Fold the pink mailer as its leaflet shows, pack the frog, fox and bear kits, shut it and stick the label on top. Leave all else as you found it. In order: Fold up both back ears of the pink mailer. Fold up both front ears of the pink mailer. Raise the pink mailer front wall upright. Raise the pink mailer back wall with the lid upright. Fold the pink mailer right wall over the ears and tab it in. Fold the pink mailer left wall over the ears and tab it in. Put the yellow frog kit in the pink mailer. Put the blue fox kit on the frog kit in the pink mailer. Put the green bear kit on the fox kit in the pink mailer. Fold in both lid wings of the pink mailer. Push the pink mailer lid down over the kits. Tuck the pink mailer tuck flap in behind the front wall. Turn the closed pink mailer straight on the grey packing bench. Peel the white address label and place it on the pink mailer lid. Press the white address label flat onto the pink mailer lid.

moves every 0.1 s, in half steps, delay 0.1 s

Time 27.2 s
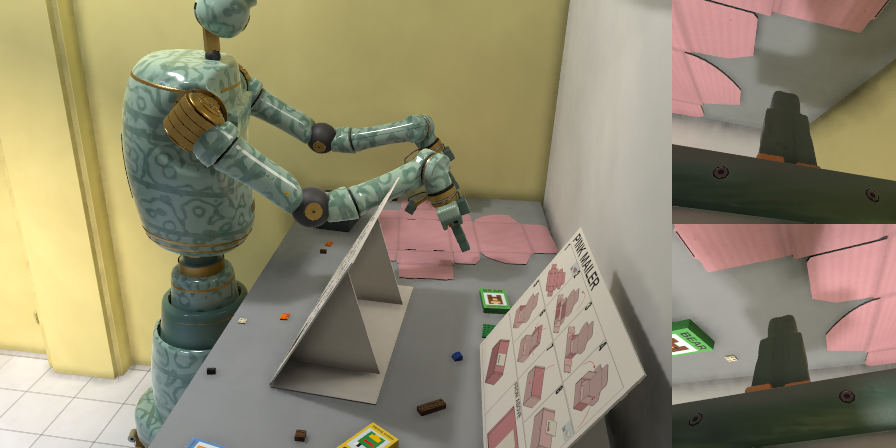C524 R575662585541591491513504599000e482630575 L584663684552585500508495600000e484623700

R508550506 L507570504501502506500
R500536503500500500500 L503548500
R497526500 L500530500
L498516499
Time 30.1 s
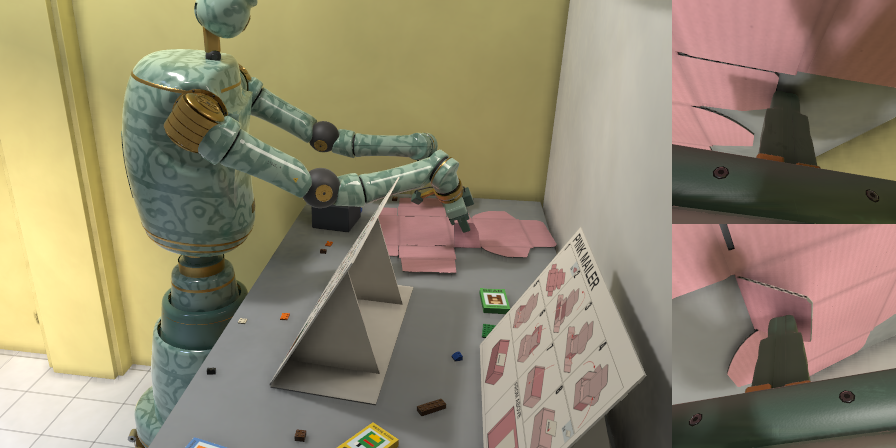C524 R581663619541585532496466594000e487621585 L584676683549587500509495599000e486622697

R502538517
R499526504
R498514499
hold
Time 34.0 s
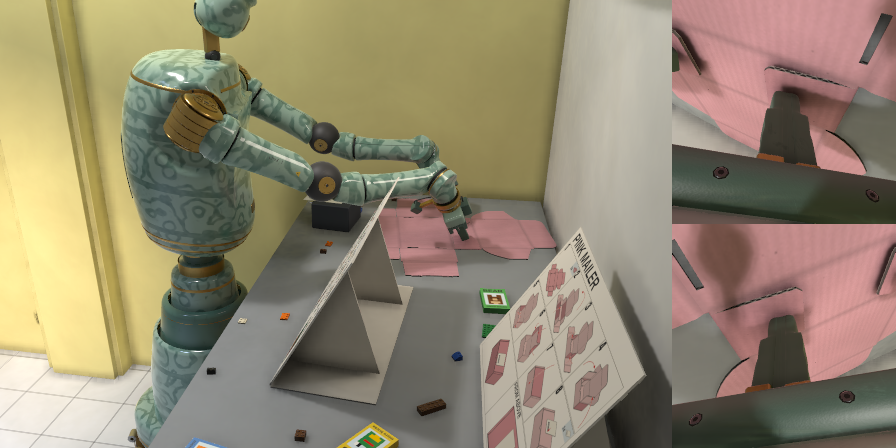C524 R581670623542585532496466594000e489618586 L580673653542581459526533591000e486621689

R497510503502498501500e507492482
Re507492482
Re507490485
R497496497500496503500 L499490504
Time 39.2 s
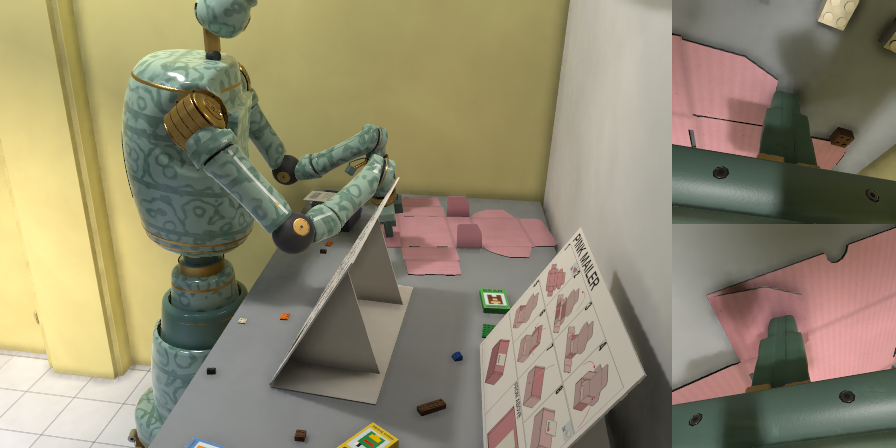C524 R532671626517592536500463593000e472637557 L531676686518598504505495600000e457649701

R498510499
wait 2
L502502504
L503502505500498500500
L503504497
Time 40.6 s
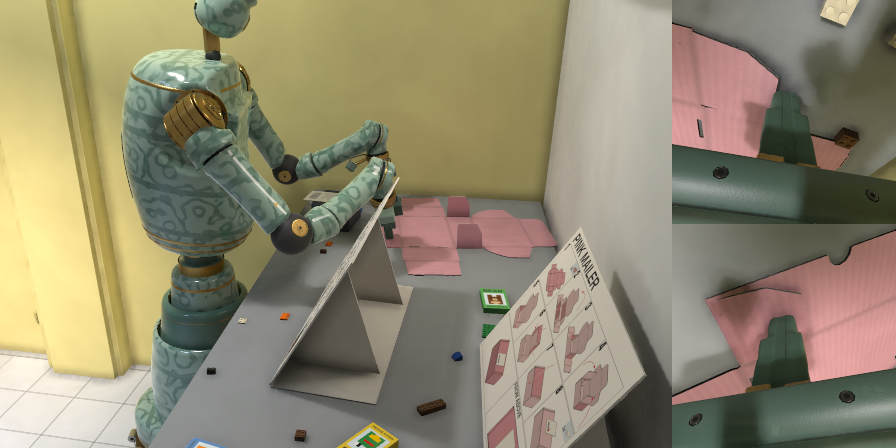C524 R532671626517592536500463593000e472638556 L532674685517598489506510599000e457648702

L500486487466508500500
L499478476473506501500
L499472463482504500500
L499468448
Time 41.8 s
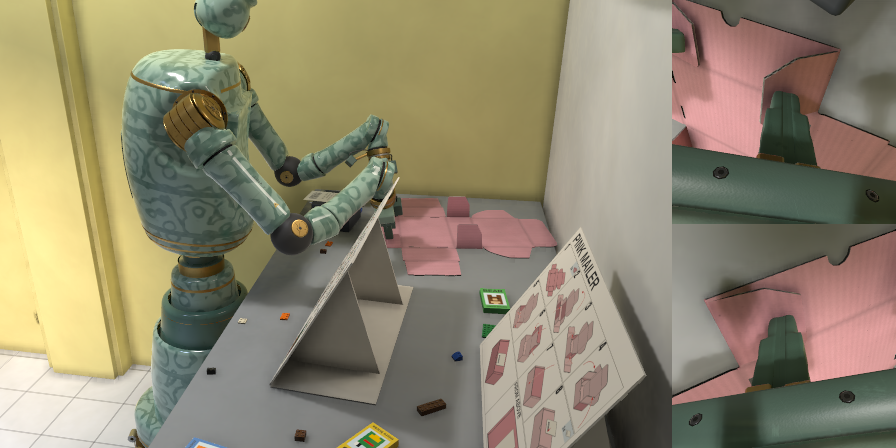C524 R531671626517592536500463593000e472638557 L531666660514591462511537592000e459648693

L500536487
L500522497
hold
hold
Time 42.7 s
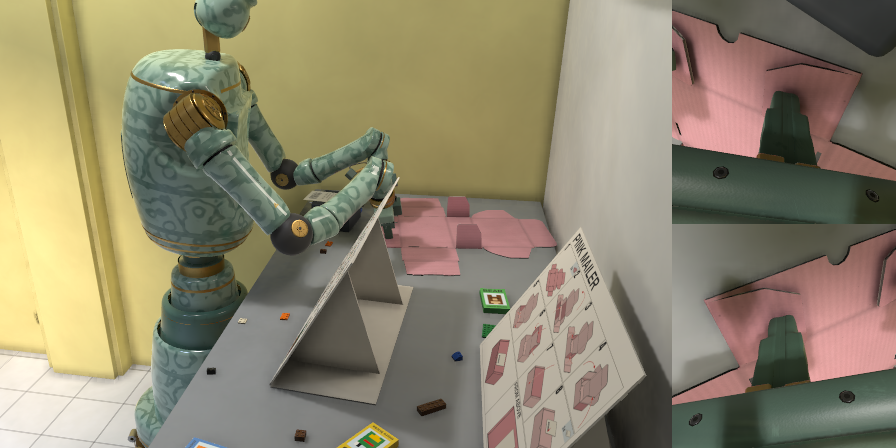C524 R531671627518592536502463593000e472638557 L531673657514591461513537592000e457649692

R484504529502514501500e489514522 L501504527502512501500
R484504529502514501500 L501504527500514500500
R483504530500514500500 L500504528500514500500
R483504530500514500500 L500504528501514498500
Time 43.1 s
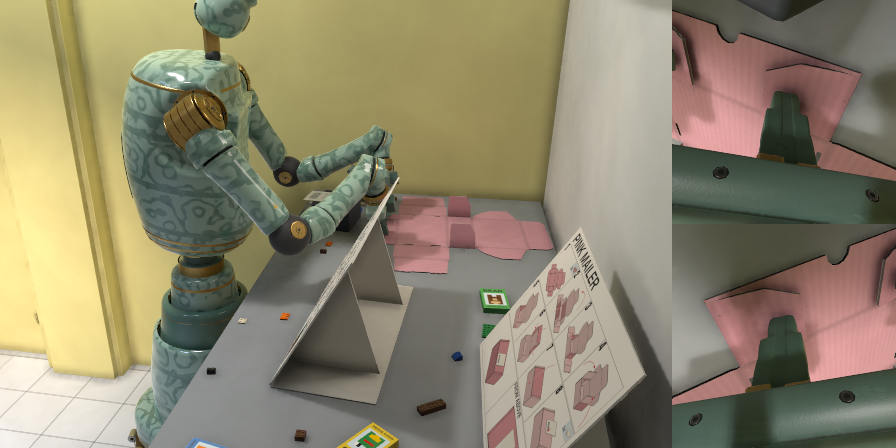C524 R528671633521591534511463592000e470640561 L531673662510591460522538590000e459648696

R483504530502514501500 L500504528501514498500
R483504527502512501500 L500504526502514501500
R484504526499512502500 L500504526502512501500
R489504517499508502500 L500504518500508500500
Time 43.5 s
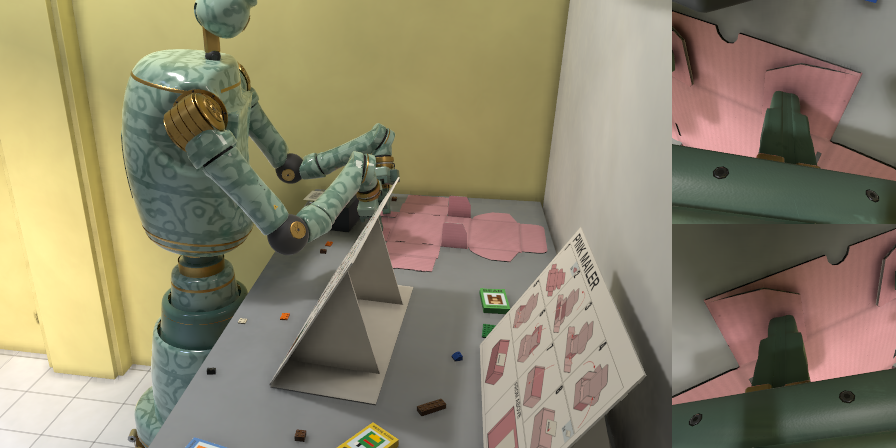C524 R525671638525591532520463591000e469642565 L531673667506591459531537587000e460647700

hold
hold
hold
R504490501 L501484506502514494500e504496498
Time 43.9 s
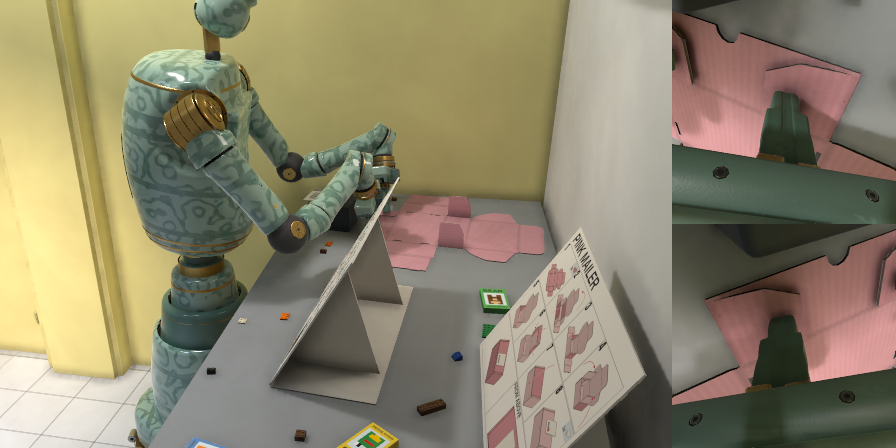C524 R524671640526591531522463590000e469642567 L531673668505591458533538586000e461646701

R509476502502498501500 L501466508505528488500
R507466495 L504460514504532485500
R498466483 L506466521503532484500e516484534
R493468474 L508470528503534484500e514482546
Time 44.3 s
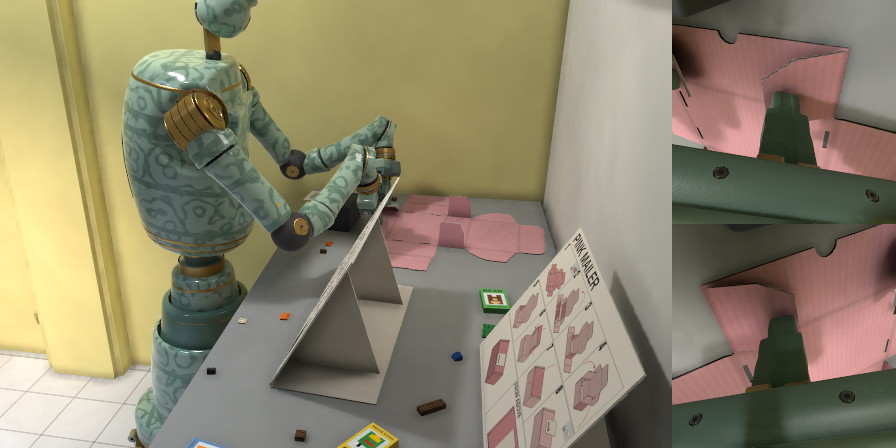C524 R525666639525591532521462590000e471641567 L531667671505591459552533579000e463645703

R490474471 L507474532503534484500
R490480468 L508482535501532486500
R488484467 L509488536501532486500e507486529
R488490464 L509494536507530485500e506484534
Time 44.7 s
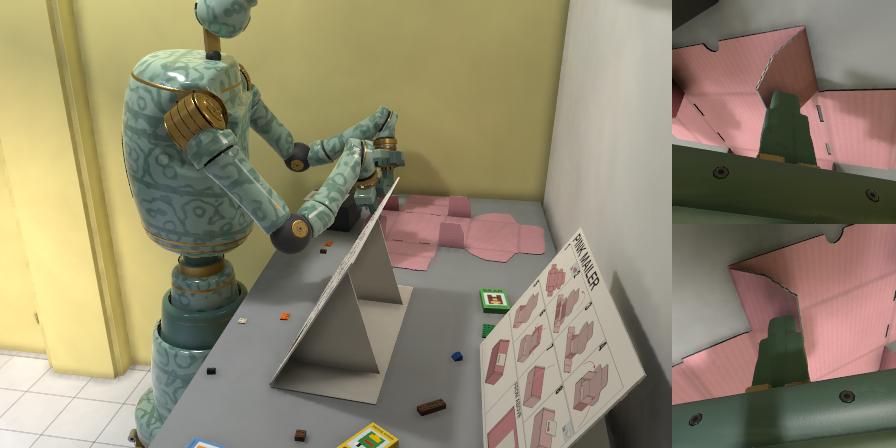C524 R523661633525591532521462590000e471640562 L533663678505591459573525564000e465641710

R490494465497500500500 L509498533510528485500
R491498470493500502500 L508498528516526484500
R493502476489502504500 L505490519518524484500
R494502485486502504500 L504476511517526486500e510486519
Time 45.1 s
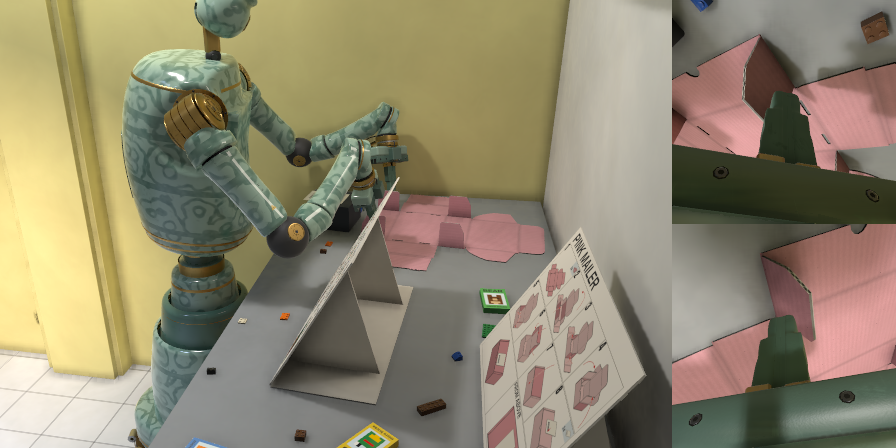C524 R521660626524593529522465591000e470639556 L535662684507594466587511548000e466639715

R494502485483502504500 L504466498513530487540e518474525
R493502484485502506500 L510472475507532495540
R494502482485504506500 L520480454502534501540e541464487
R502500510504500498500 L497506497499502502540
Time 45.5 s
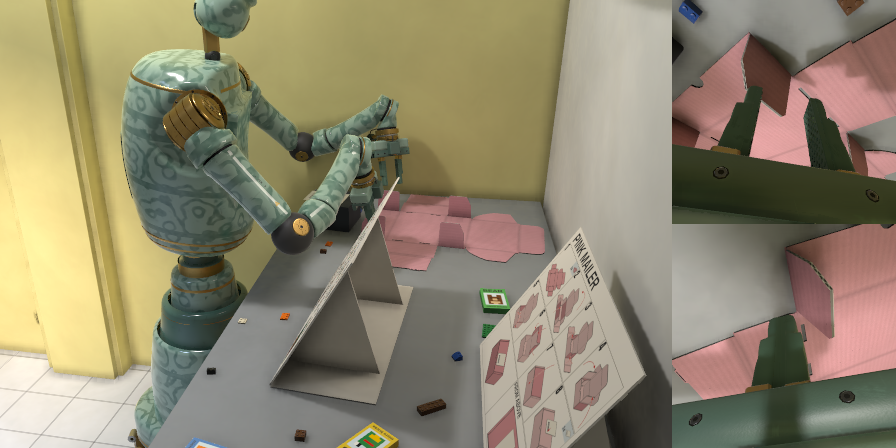C524 R520661622521596519524476594000e473637556 L536657684509595472594502535046e469636719

L497504497500502500534
R502498507504498498500
hold
hold
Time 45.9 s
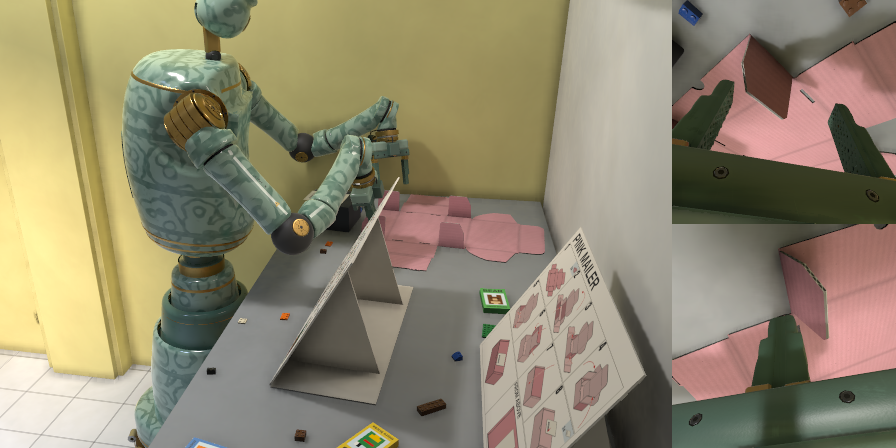C524 R521660624522595521524474594000e472637556 L536658684509595471594502534080e468636718

B500498502
B499489507
B498480513
B498477515
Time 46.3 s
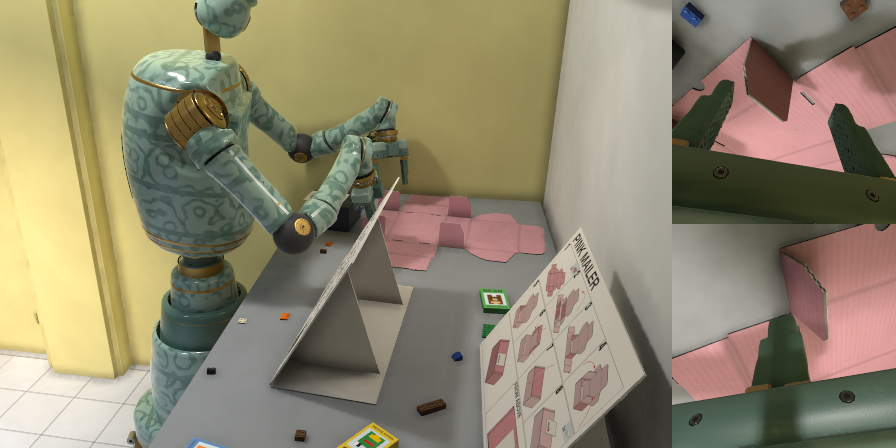C524 R521661623522595521522474594000e473637555 L535658684509595471593502536080e467636717

B499483509
B502509492
B505521483
B504516489
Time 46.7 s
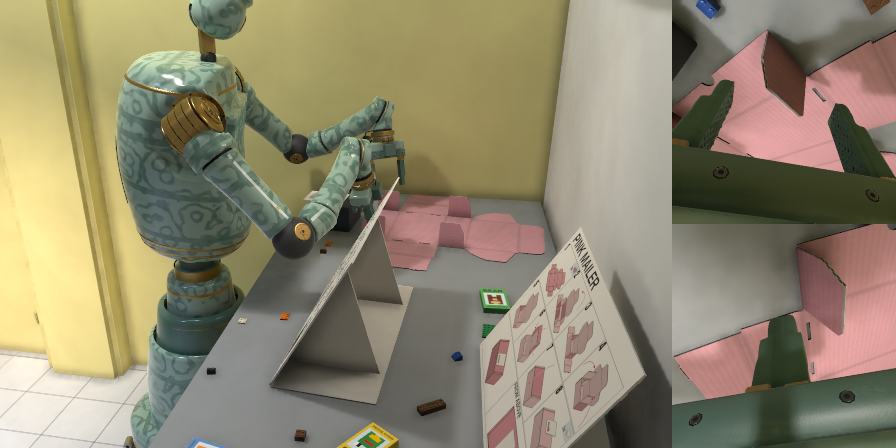C524 R520660621522595522522473594000e474637552 L534657681509596472593502536080e465636714

hold
hold
hold
hold
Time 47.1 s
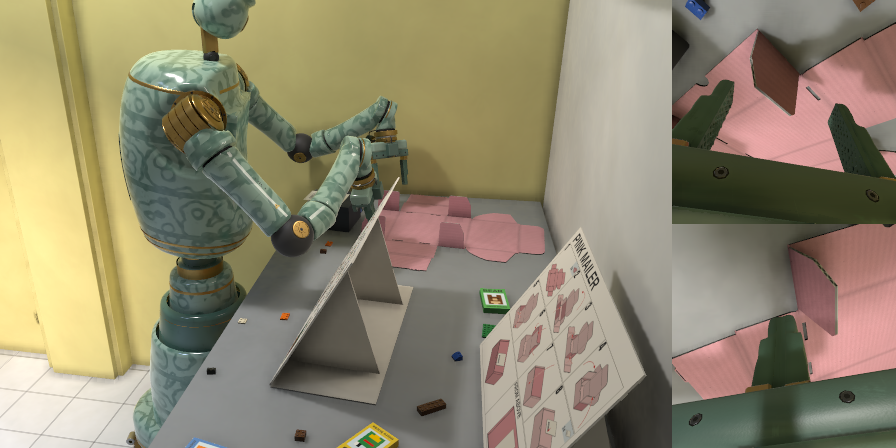C524 R520660622522595522523473594000e473637554 L535658682509595472594502535080e467636716

hold
hold
hold
hold
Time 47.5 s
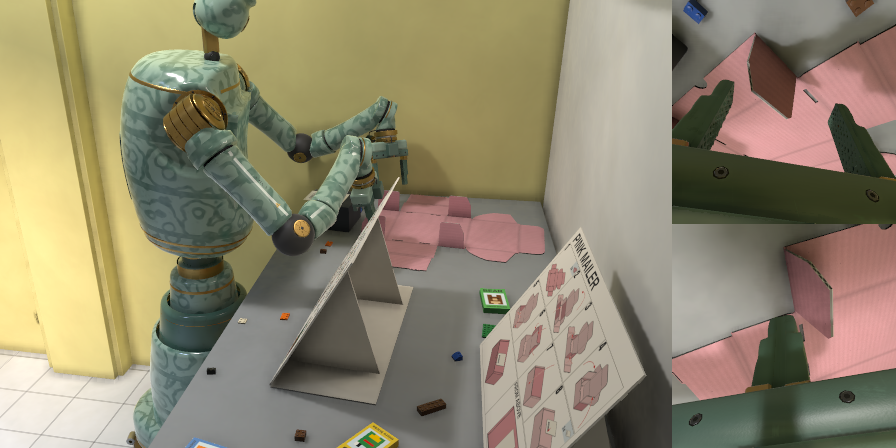C524 R520660623522595521523474594000e473637555 L535658683509595471593502535080e467636717

hold
hold
hold
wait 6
L507490485
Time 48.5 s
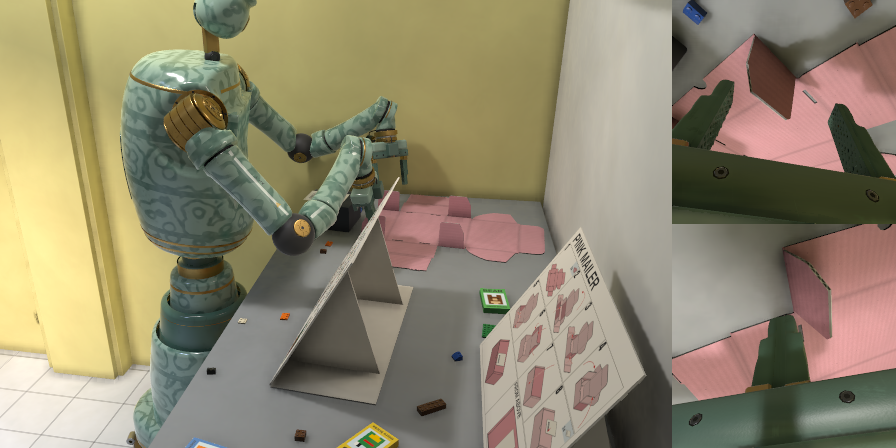C524 R521660623522595521522474594000e473637555 L535658683509595471593502536080e467636717

L516482471
L521482465
L524486465
L529490465
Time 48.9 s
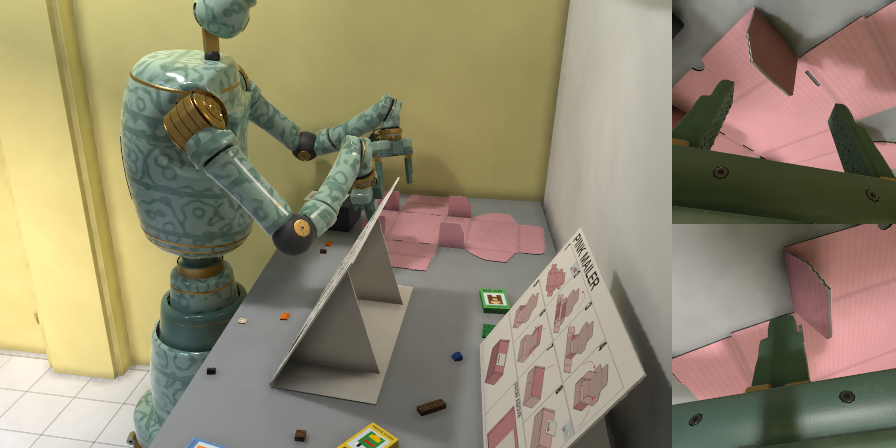C524 R521661623522595521522474594000e473637555 L539655678509595472593502535080e471634714

L533496463
L535498464
L532498467e522486458
L521498481
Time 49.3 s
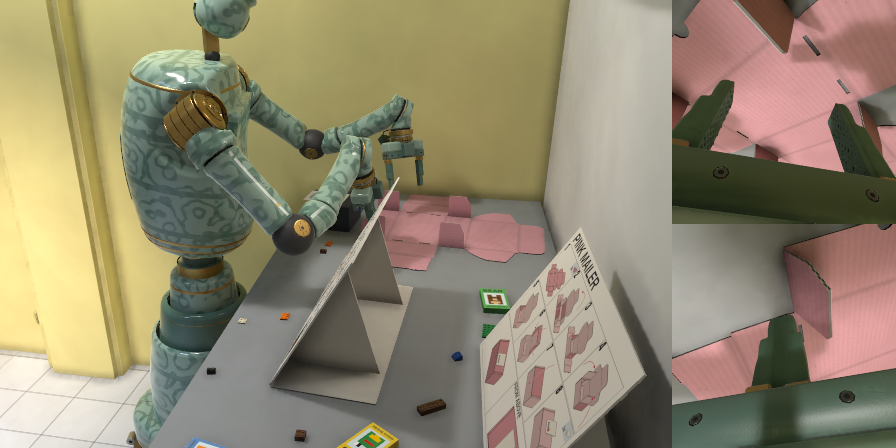C524 R521661623522595521522474594000e473637555 L546654670508596472594502535080e477630707

L508498491
hold
hold
B500499500
B497494500
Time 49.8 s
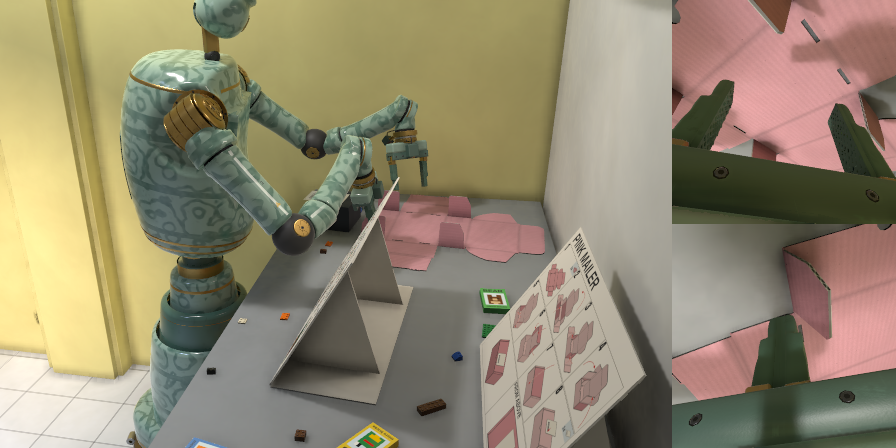C524 R521661623522595521522474594000e473637555 L548654668509595472594502535080e479629703

B493485499
L498498499 B491480498
B492484498
hold
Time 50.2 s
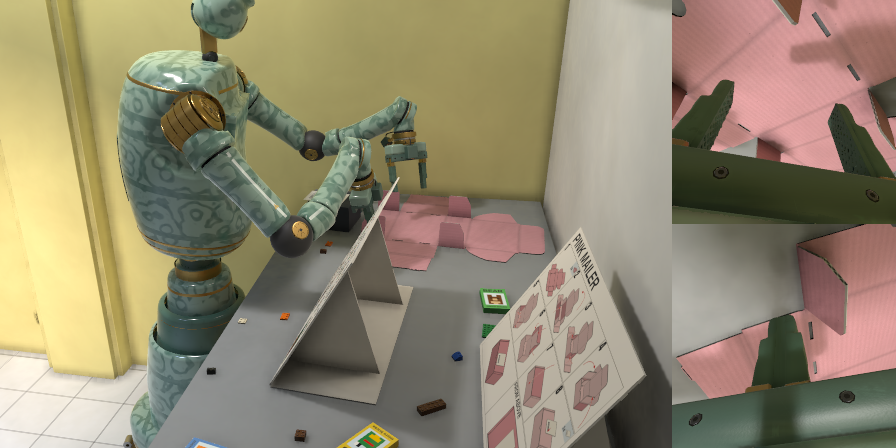C524 R519661618522595521522474594000e472637550 L546654663509595472593502536080e477629698

hold
hold
hold
hold
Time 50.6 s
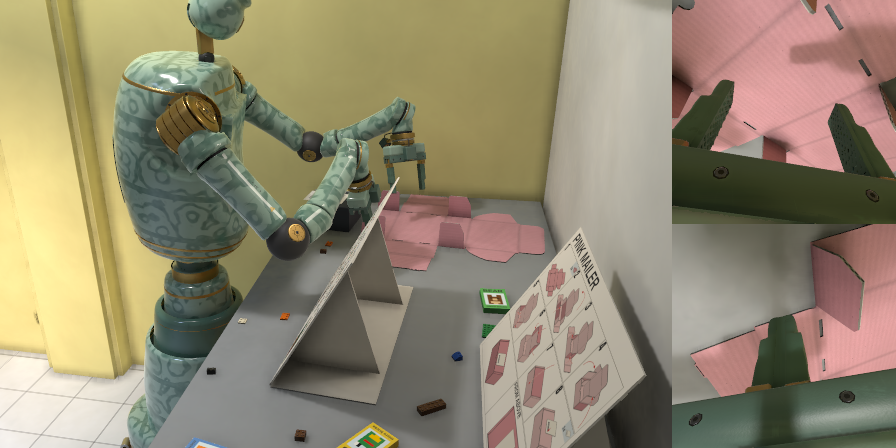C524 R518661617522595521522474594000e470637548 L545654662509595472593502535080e476629696

hold
hold
R492500506496500505500 L502506488499514502500
R484502513492500509500 L502512476499528502500
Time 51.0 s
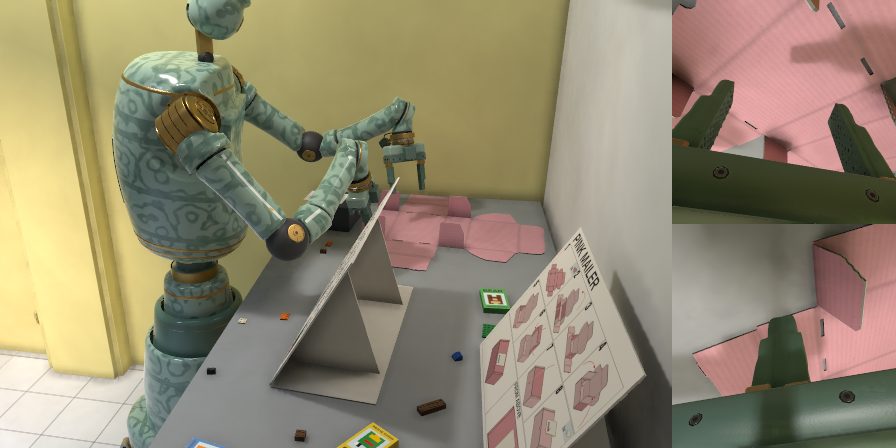C524 R518661616522595521523474594000e470637548 L545654661509595472594502535080e476629696

R482502519493500512500 L504514473497534503500
R482500519493500512500 L504516473497534503500
R482500516491502511500 L504516473497534503500
R482502516491502511500 L505518475499534502500
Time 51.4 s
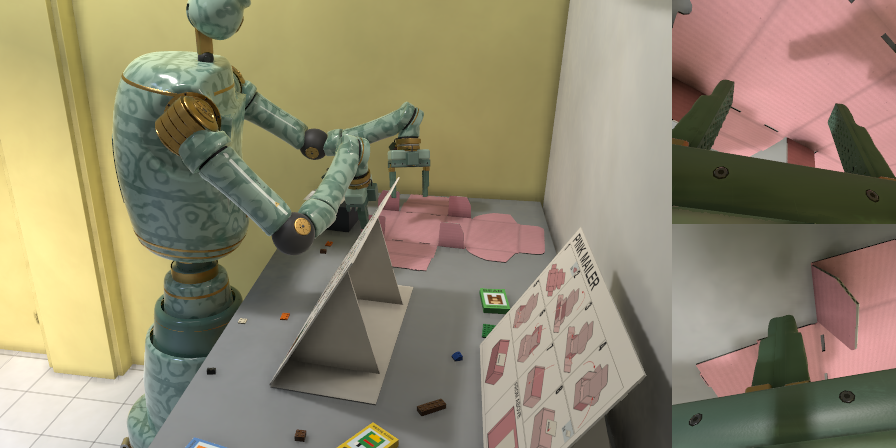C524 R515661620515598516525481595000e474635552 L546658656499595469599505513080e479625692

R483502517490500512500 L506526474497534497500
R483502517491500511500 L507536469494532495500
R483502520492500509500 L510546466492532494500
R487504523492500509500 L510552469492528491500
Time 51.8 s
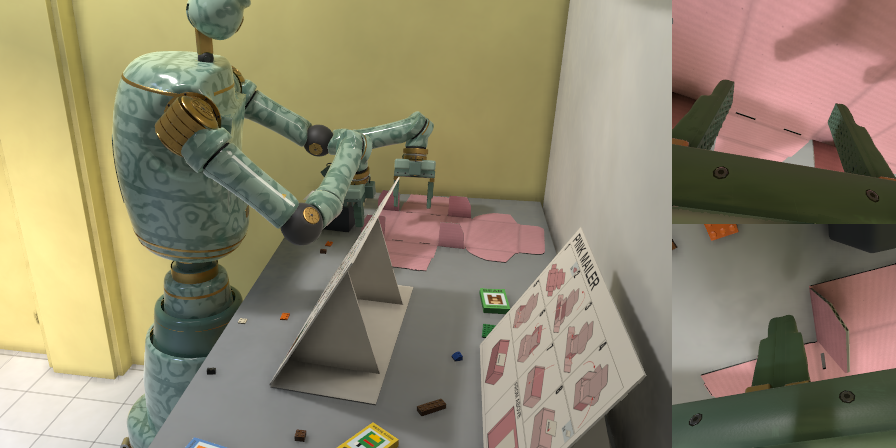C524 R511662623507599509527490596000e478631557 L547664650491594467599505487080e483621686

R489508530492500506500 L508548481494518492500
R489514535492500504500e501500543 L504540493
R491514536493500502500 L501532498500502497500
R492514535493500502500 L500530500
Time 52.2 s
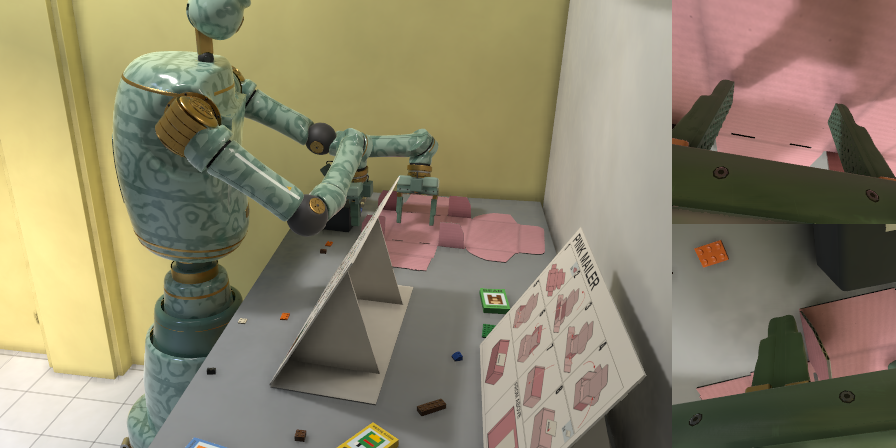C524 R509664629502600503527497596000e480629564 L548674646489593464596501473080e484619682

R496508520 L500526500
hold
hold
hold
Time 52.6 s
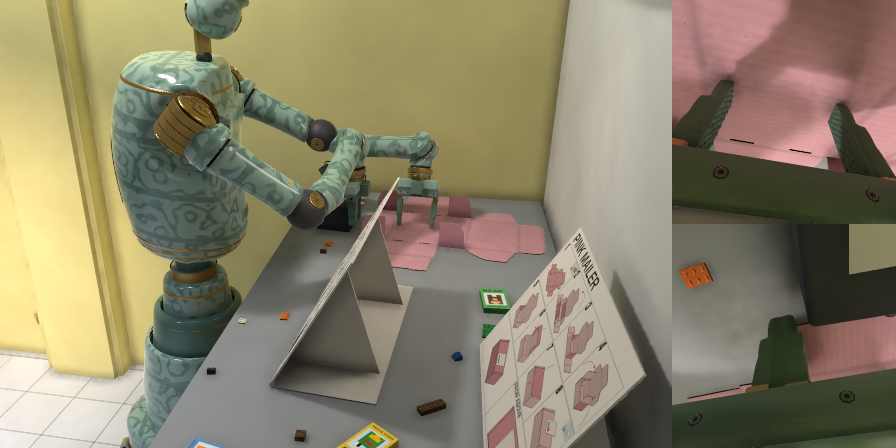C524 R507666634501600499527500596000e480629570 L548675646489593464596501472081e485616681

hold
hold
R506502499
R507502501
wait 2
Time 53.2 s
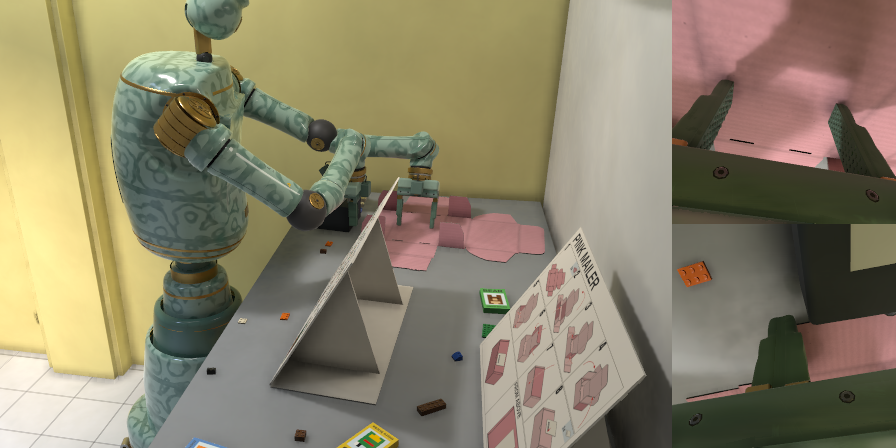C524 R508666634501600500527500596000e480629570 L548675646488593465596501472081e485617681

hold
R517502496
R529500493
R533488491
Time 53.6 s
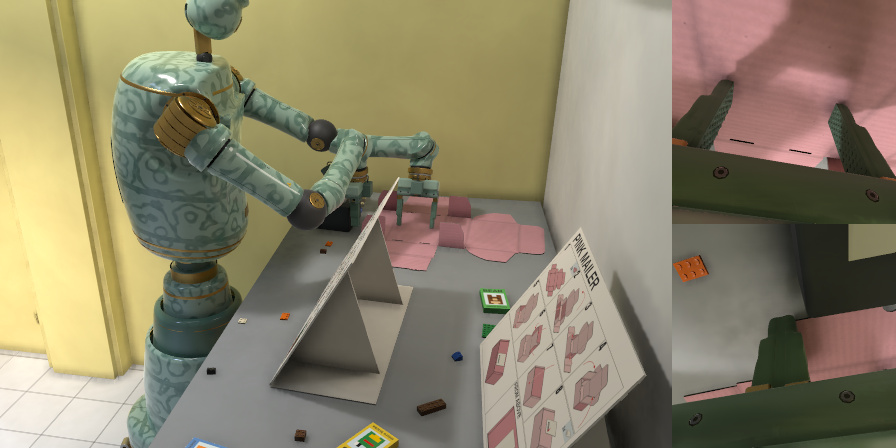C524 R510666633501600500527500596000e480629570 L548675646488593465596501472081e485617681

R532474493500500503500
R539470488500500503500
R543474486500500503500
R548478485e512480507
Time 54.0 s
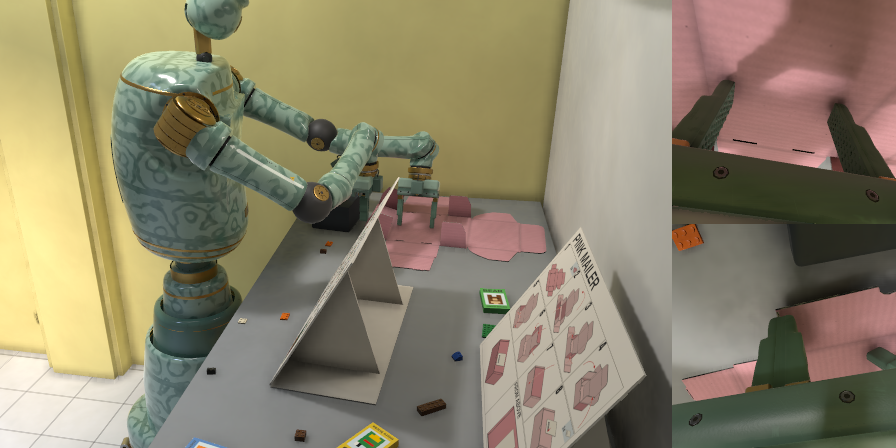C524 R516660632498600501527500596000e483625570 L549675646489593464596501473079e485616681

R550482484499500502500e510484510
R551490482500500503500
R552498484
R552506484499502502500
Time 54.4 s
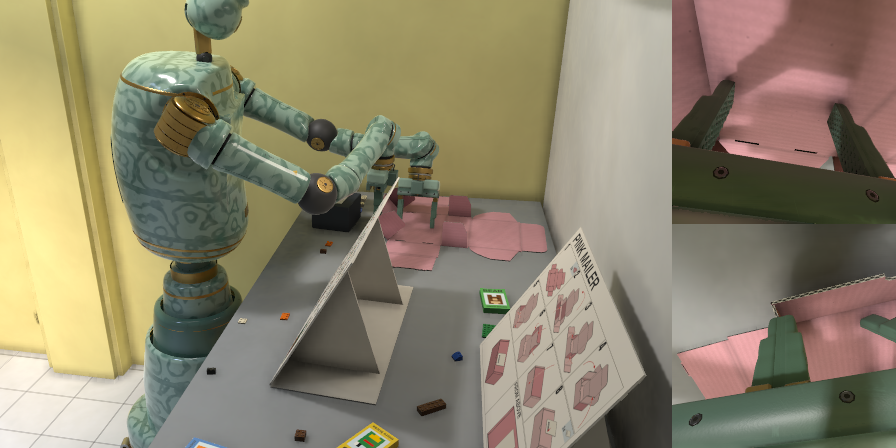C524 R525656629496600502527499596000e486620572 L549675646489593465596501472079e485616681

R551512482
R548520483500500503500
R544524484500500503500
R526520490
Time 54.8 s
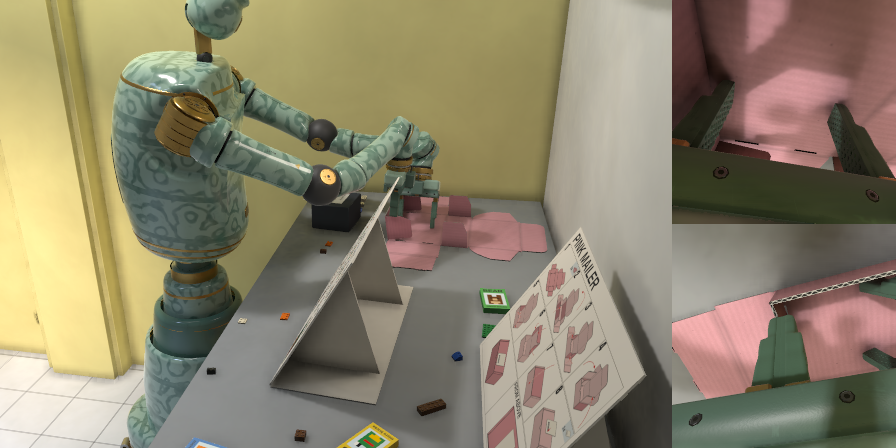C524 R535656626494600503527499596000e488616575 L549675646489593465596501472079e485616681

R509514495499500502500
hold
hold
R483502502498496496500
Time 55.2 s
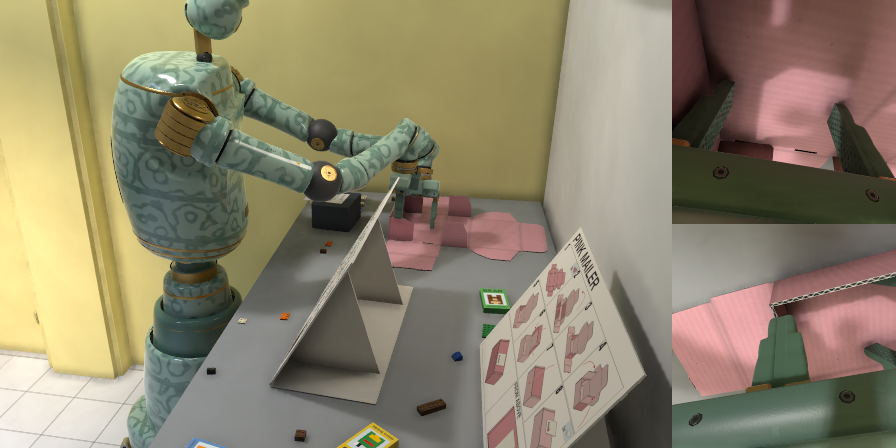C524 R537657626493600503527499596000e488615577 L549675646489593465596501472079e485616681

R468490505499494494500
R484480492500494490500
R520476472503498484500
R553490455508498478500
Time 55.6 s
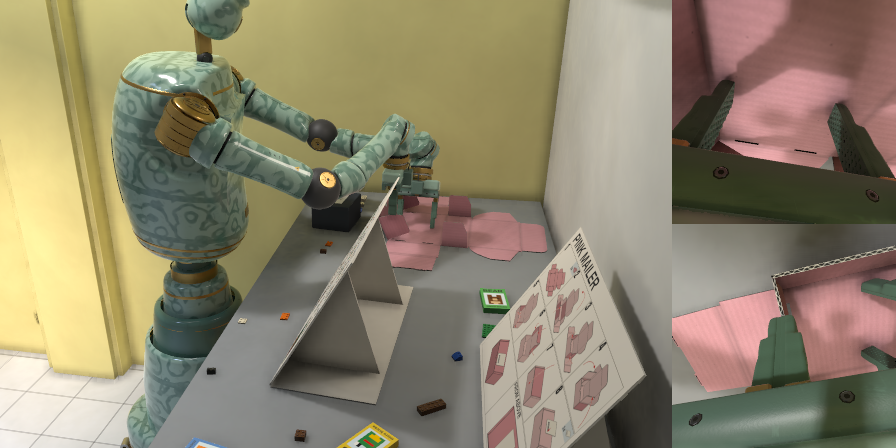C524 R534654625499600502524498597000e487617572 L549675646489593465596501472079e485616681

R572508448510498472500
R584518448510498466500
R588520453510498466500
R591522461507498469500
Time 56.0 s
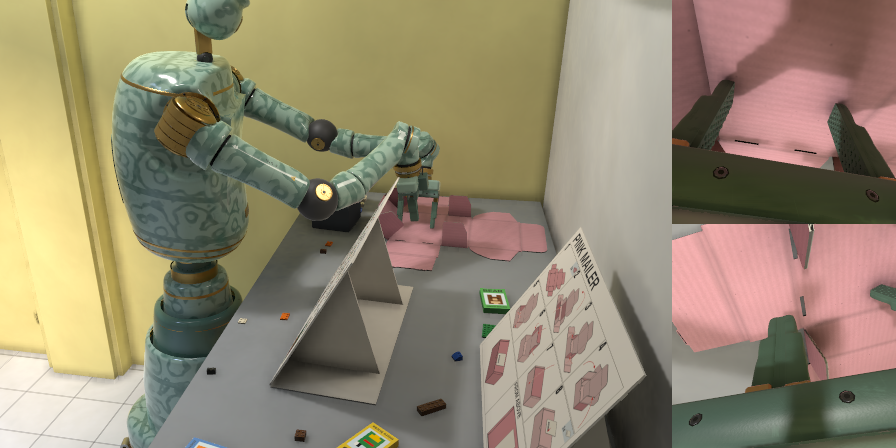C524 R549655614520598509521486597000e486621564 L549675646489593465596501472079e485616681

R593526473504496473500
R594526484504496473500
R595526488504496473500
R594526490503496474500
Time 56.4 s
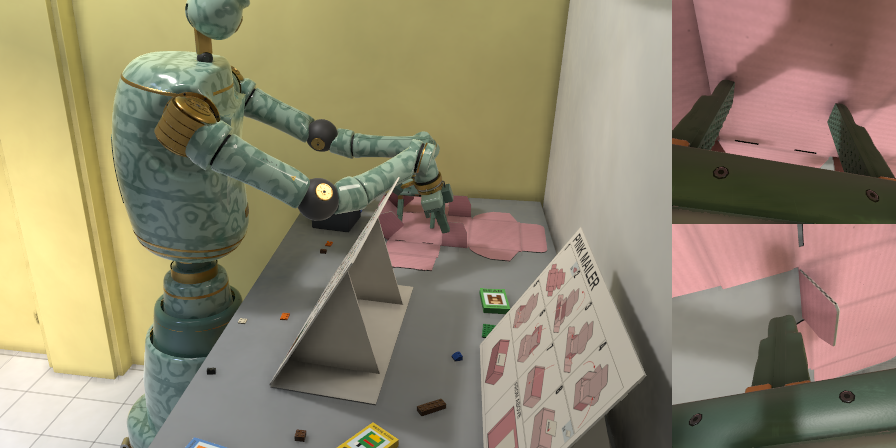C524 R568660609538591514515479597000e487620562 L549675646489593465596501472079e485616681

R589526493502496476500
R559516510501498483500
R528508526
R512504536
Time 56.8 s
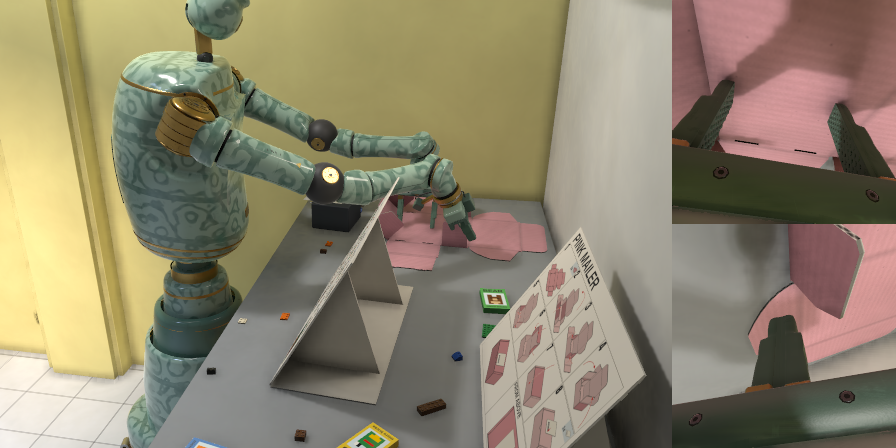C524 R583664609550585516510476597000e490613570 L549675646489593465596501472079e485616681

R509506533
R506502521
hold
hold
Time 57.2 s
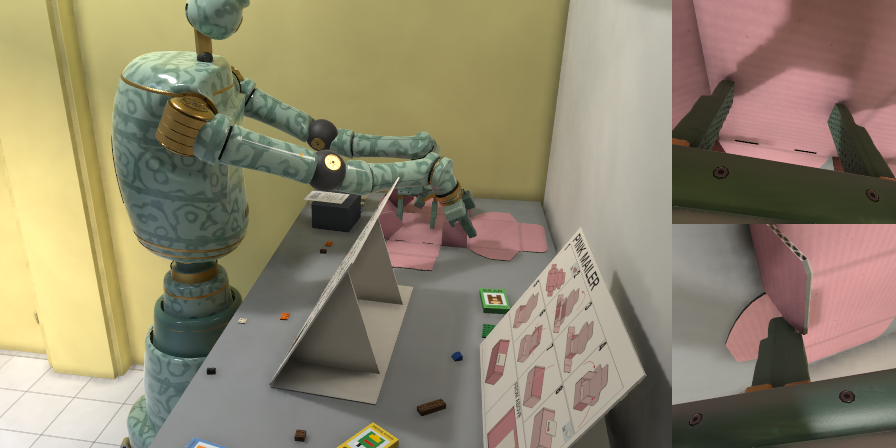C524 R585664614551585516510476597000e491609578 L549675646489593465596501472079e485616681

R502502501
hold
hold
R489498501
R475492502497502503500
